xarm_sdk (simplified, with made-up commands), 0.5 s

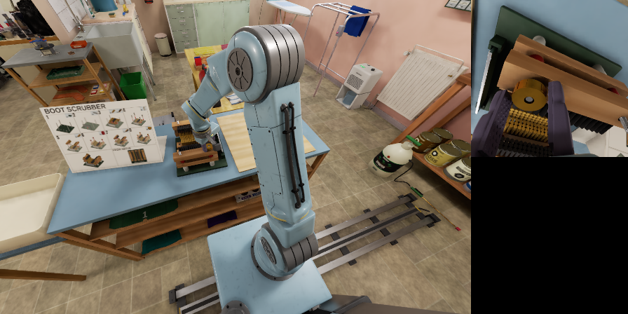R 485 132 148, 0 0 -100, -57 82 0, 39. Base. Head -19 52. Camera 12 160 666, 59 -20 -78, -32 -95 0
arm.set_servo_cartesian([484.6, 131.6, 147.6, -179.9, 0.2, -145.1])
arm.set_gripper_position(462)
base.move(0.0, 0.0, 0.0)
head.move(-18.8, 51.6)

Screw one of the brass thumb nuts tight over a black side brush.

arm.set_servo_cartesian([476.0, 113.4, 147.1, -179.9, 0.1, -82.7])
base.move(0.0, 0.1, 0.0)
